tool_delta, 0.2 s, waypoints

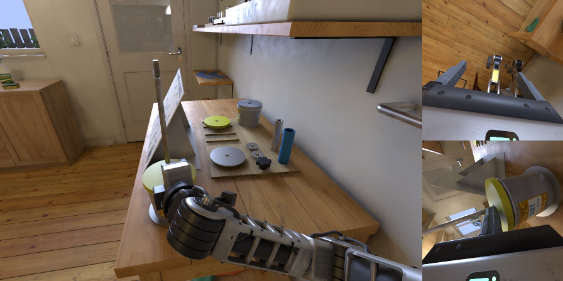R -91 292 363, -34 31 89, 11 95 -29, 0. L -305 198 88, 0 100 0, 92 0 40, 110. Base. Camera 418, 0 48 88, 100 0 0

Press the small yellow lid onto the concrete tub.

R500510503500500500500 L500500499 B501500500
